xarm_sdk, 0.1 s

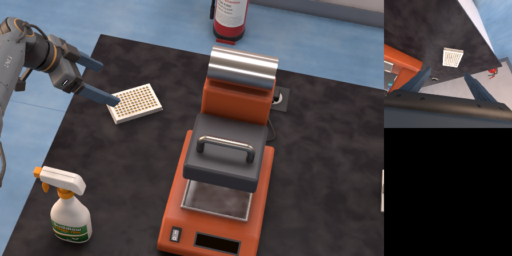R 638 660 126, 68 -11 -73, 15 99 -1, 108. Camera 210 -262 1253, 37 49 -79, 84 -54 6
arm.set_servo_cartesian([638.2, 659.5, 126.0, -179.3, 43.2, 171.6])
arm.set_gripper_position(717)

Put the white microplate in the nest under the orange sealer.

arm.set_servo_cartesian([643.1, 670.6, 98.5, -179.8, 44.9, 171.3])
